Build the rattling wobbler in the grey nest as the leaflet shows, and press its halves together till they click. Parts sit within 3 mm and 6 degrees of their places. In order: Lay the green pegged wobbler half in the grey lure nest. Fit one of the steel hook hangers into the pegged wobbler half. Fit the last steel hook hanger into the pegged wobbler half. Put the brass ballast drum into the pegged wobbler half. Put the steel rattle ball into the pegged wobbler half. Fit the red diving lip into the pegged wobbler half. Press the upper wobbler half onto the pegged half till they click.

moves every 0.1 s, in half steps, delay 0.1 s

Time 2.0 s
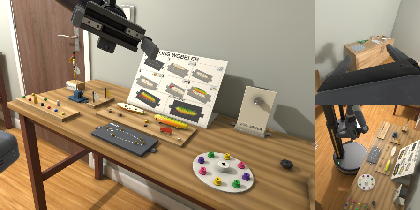C523 R483509331527507404411465472110e403455367

hold
B501497496
B503489485
B505479471
B507469458
B508460446
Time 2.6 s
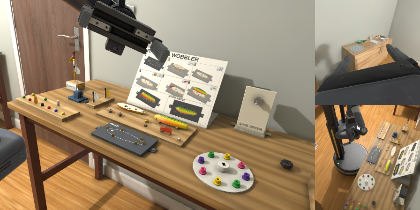C523 R490508322519507402409465480110e413455365

B509454438
B509450432
B510448429
B510447428
R500500500 B509451432
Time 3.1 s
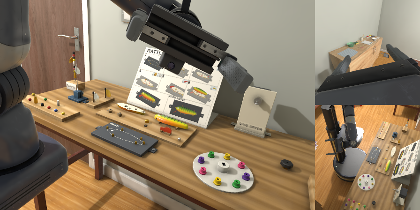C523 R509509293493507400407465504110e445455354

B508456439
B508463450
B507471461
B504482475
B502492488
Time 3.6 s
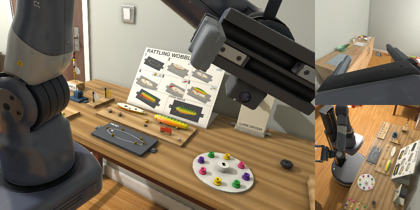C523 R517509271476507403409465520110e464455342

hold
hold
hold
hold
R494502515505510495460
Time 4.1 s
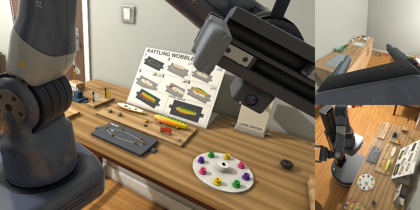C523 R517509270476507403409465520110e465455342

R487506536511520488500
R481510563516524483500
R476512585521526482500
R472514600521524480500
R472516606522522478500
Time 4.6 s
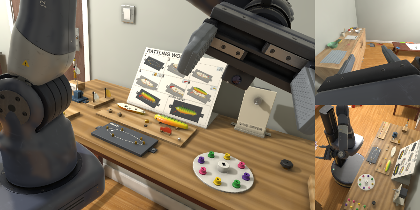C523 R511512289459526413410474535074e463454346

R472516606524520477500
R474518607525516475500
R474518607523514475500
R476518609523512473500
R478518608525510471500
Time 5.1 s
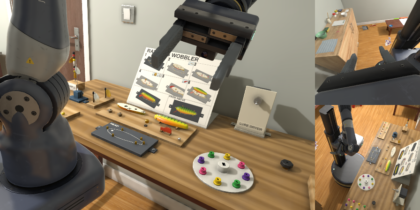C523 R505516318458554427410487542070e453452349

R478518608525508471500
R479518606525512473500
R476520609525516475500
R476520609524522479500
R476518609524528485500
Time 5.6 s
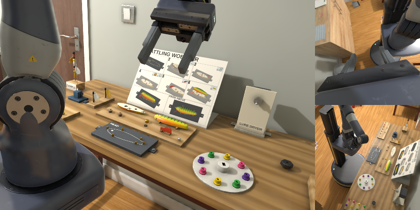C523 R499521345466576444413498550070e445451349

R475518611523532491500
R473520611518534494500
R473518611514536501500
R472518608513536507500
R472520606508536510500
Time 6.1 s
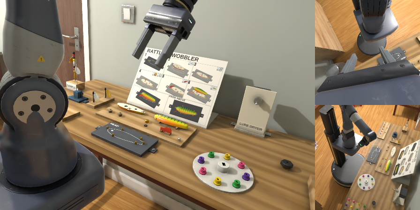C523 R491526378455585471434491575070e449452353

R470520606505536514500
R470520606500534518500
R470520606497532522500
R472522606495532519500
R473524603494534515500
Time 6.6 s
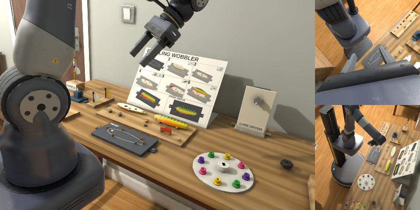C523 R483532407436576486462484591070e461456365

R473528605493538511500
R475532605493538504500
R478534602494536501500
R480538602493534496500
R480542600494532490500
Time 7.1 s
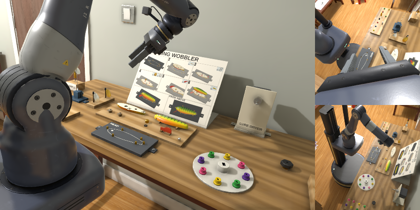C523 R476539433431572502491489599070e466460375

R480546600495530488500
R481552594495528486500
R482558592495528486500
R483562587495530486500
R487568581495530486500
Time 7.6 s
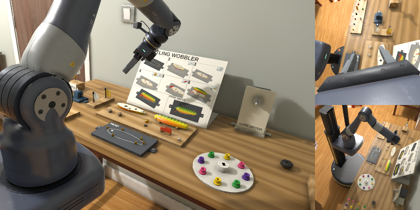C523 R470555462443580515519495598070e466467391

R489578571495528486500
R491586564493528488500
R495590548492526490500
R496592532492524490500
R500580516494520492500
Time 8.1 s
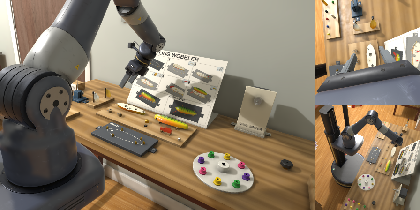C523 R468578478455587521542500591070e466476404

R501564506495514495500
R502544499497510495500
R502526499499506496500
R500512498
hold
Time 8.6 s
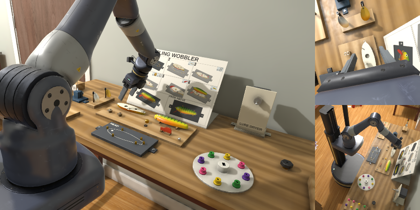C523 R468589479460589522550501587070e466481409

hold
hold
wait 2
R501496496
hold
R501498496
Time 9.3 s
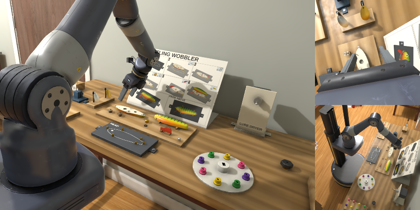C523 R468589479460589522549500587070e466480408

hold
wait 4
R503500488500500498490
R506502477
R509508463502498500500
R513514454
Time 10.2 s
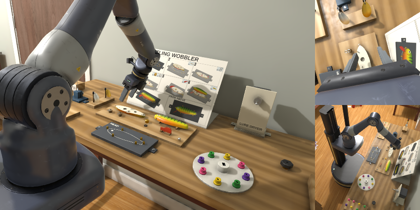C523 R469590474460589522549500587060e467479407

R513518456
R510522465
R507520481
R502516490
hold
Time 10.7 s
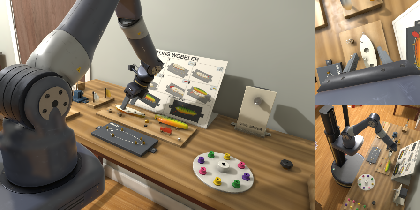C523 R472596467460589523549500587060e470479406

hold
hold
R500508498
R500518498
R499520498
R500514500
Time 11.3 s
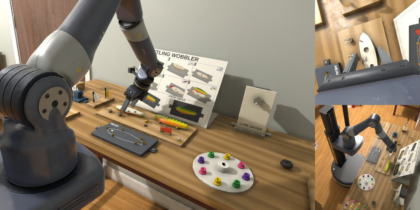C523 R472599467460589522549500587060e471481407

hold
R499508498500500498460
R499500498500500498460
R500498498500500500460
R500498498500500500460
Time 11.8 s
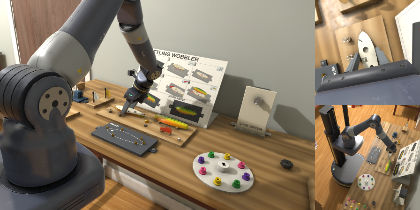C523 R472601467461589522549500587046e471482408

R500498498500500500490
R500498498500500500490
R500498498500500500490
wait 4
R499486498
R499472496
R505454481
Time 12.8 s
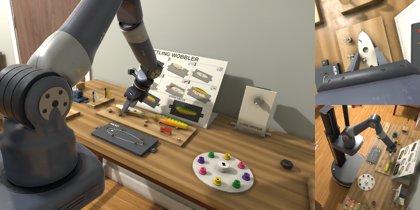C523 R472599467460589522549500587045e471481407

R511442462
R518446434
R525458411
R529474398
R529486398500502500500
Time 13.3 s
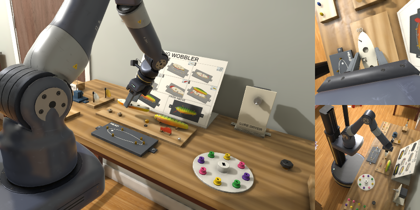C523 R477586448461589523549500587045e470468391

R528498400
R526510408
R521522429
R514532450
R506530475
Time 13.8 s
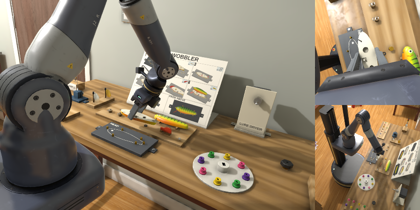C523 R484590426461589523550499587045e475466382

R502522490
R500512498
R500504500500502500500
hold
hold
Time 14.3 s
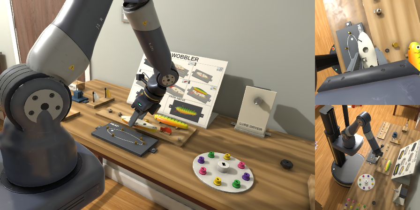C523 R484593425461589523550500586045e477468383

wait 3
R492500492
R481502483
R469504474
R460508468
R460512468500502500500
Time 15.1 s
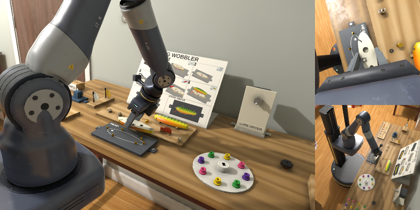C523 R479594421461589523550500586045e475466382

R467514474
R481516485
R494520492
R499518498
R500514498
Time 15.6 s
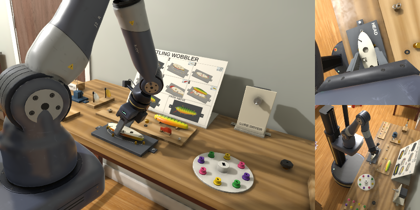C523 R473599417461589523551500586045e476468384

R500508500
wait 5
R500500500
hold
hold
hold
R500500498500500500511
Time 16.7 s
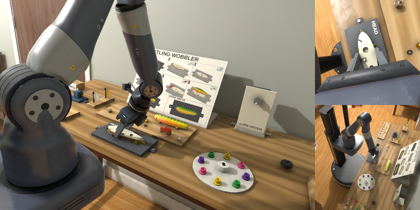C523 R473600417461589523551500586045e477468385

hold
hold
hold
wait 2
R500488500
R500474500500500500478
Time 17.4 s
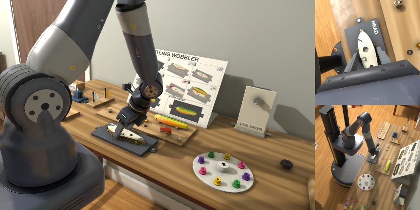C523 R473599417461589523551500586056e477468384

R500464502500504498500
R497462505500510498500
R492464515502518499500
R488468524502524499500
R487474530502528499500
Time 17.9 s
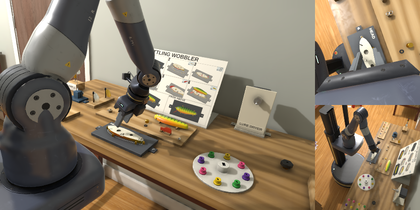C523 R472590420466589529562498579034e468461378

R486480534504532501500
R486482534504536501500
R485486536506536499500
R485488537506536499500
R485490537506536499500
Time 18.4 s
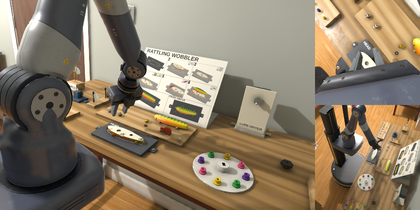C523 R467586430478588542584495554034e460458376

R485490537507536498500
R485492536507536498500
R485492536506538499500
R487494536506538499500
R487496536504536499500
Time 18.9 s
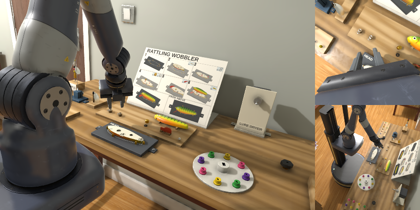C523 R463584441496585552597492521034e452457378

R486498534501534496500
R489498530499528494500
R488500524498522493500
R490500524500522492500
R489498530501528494500
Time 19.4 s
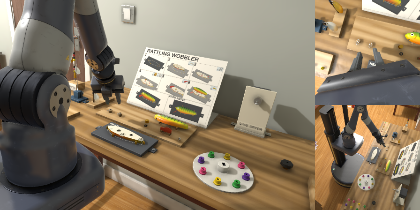C523 R460584448512585551599488497034e446458382

R486500534502534499500
R484504533503536503500
R484508531502534507500
R484508531500532508500
R483514529498528508500
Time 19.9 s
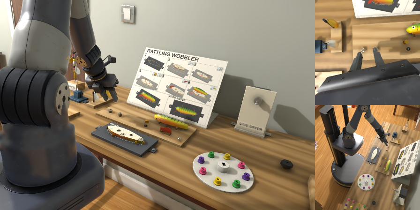C523 R455585459527585545592490463034e439462391

R487524521494522507500
R490528514492516506500
R495524505491510504500
R500518498491506502500
hold
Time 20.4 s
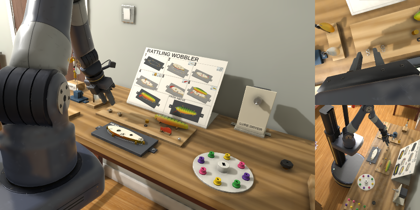C523 R453592462529590534587491451034e438467399

R502502499
hold
R500498498
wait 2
R501498496
hold
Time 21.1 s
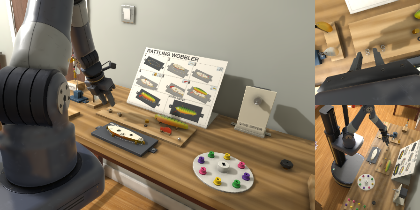C523 R453592462528590534587491451034e438467399

hold
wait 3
R500506500500502500487
R500516502500506500500
R500522502
R502526500500504500500
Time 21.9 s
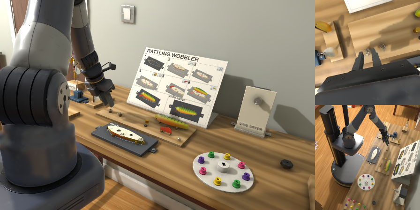C523 R453595462529590533585491449021e437469402

R502522499
R501514496
R500506498
hold
hold
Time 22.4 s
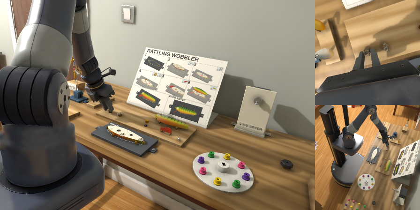C523 R453599462530590533585491448021e437472405

hold
R500498498500500502496
hold
R500498498500500500496
hold
R500500498500500500496
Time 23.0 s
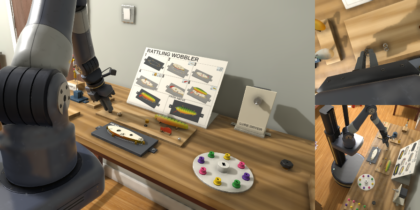C523 R453599462529590532585491448013e437472405

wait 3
R500500498500500500497
hold
hold
R502488499504498501500
R503474497506498499500
R510458484509498498500
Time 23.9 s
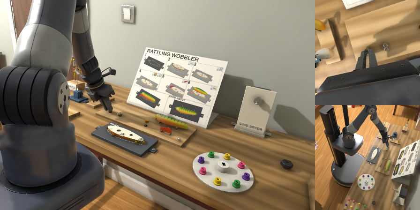C523 R453598462529590533585492448011e437471404

R519450465509498498500
R531454440505500497500
R538464421503500497500
R543476414
R545486408
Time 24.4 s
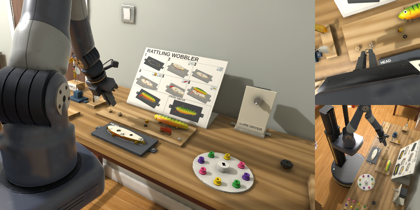C523 R460586448531587539586493449011e441460385

R545494408498500500500
R545500408496500499500
R544508412494502499500
R540516417492504498500
R529526437492502500500
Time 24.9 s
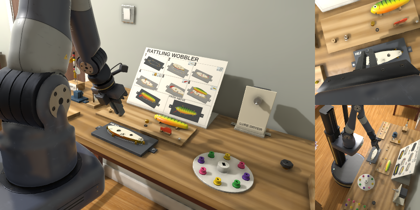C523 R471586426531587537585491449011e446456375

R518534459493500502500
R509532481495498503500
R502524492499498504500
R500512498
hold
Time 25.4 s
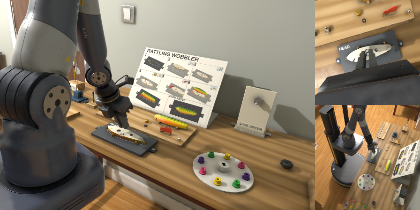C523 R476594416529590533586491449011e453459381

R500500500
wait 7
R500500500
hold
hold
hold
R498502491
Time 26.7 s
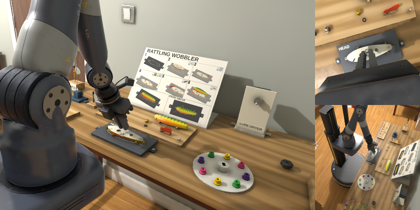C523 R476594416529590533586491449011e453459381

R496502483500502502500
R493504478
R493506478500502500500
R495510485
R499512494
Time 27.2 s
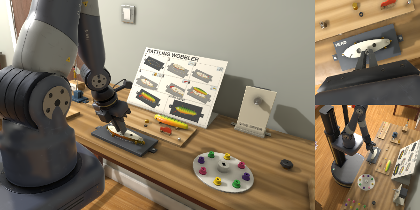C523 R474596411529590532585491448011e453459382

R500512498
R500510498
hold
hold
hold
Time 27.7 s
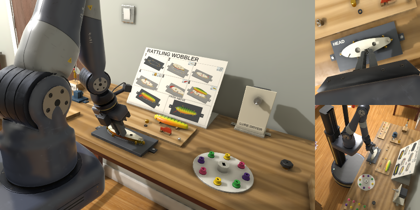C523 R474598411529590532585491448011e454461386

hold
R500500500500500500508
hold
hold
hold
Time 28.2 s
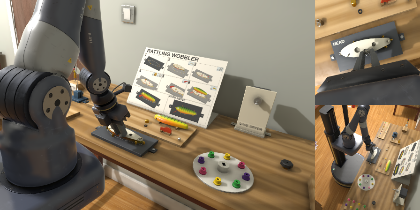C523 R474598411529590532585491448019e454461386

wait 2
R500488498500502500500
R500472502500502498515
R495454519507500498500
R492446543513498499500
R485454570513496499500
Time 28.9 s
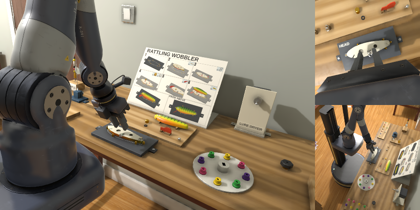C523 R473589416530588537585493447034e448456375

R480466594512496501500
R475480603510496502500
R475490603505496503500
R476502601503498505500
R478512591501498506500
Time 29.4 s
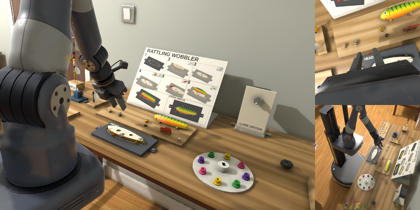C523 R466585443527586543586498450034e445458382

R483522570496498507500
R489530545492498506500
R495530519490500506500
R498522501490500506500
R499512498495500505500
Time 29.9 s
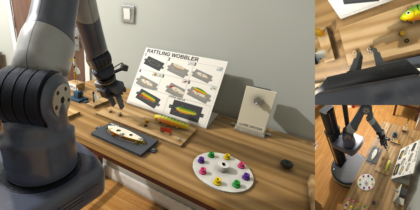C523 R463592454522590537587499451034e445464394

hold
hold
hold
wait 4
R506506501500502500496
R510514502500504500500
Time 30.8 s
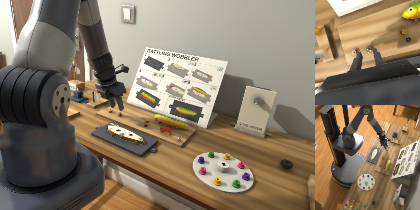C523 R464593455521591536587500450032e446465395

R508522502500504500496
R504526501500504500496
R502522500502502500496
R500516498502500500496
R501508496500500500497
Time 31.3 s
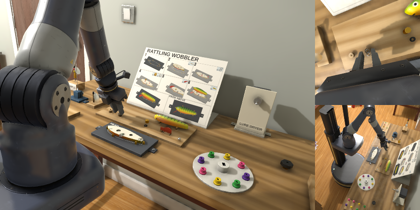C523 R465599455522591536585500448022e447469401

hold
hold
R500498500500500500496
hold
R500498498500500500496
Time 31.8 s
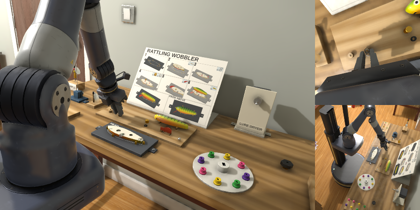C523 R465599455522591536585500448017e447469401

hold
R500498498500500500497
hold
R500500498500500500497
hold
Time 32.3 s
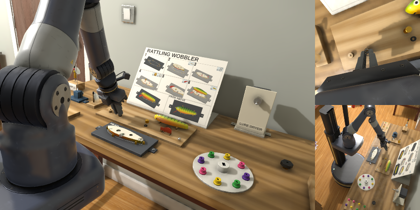C523 R465599455522591536585500448012e447469401

hold
R500500498500500500497
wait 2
R502488500504498499500
R502476500507496496500
R506466493506490491500
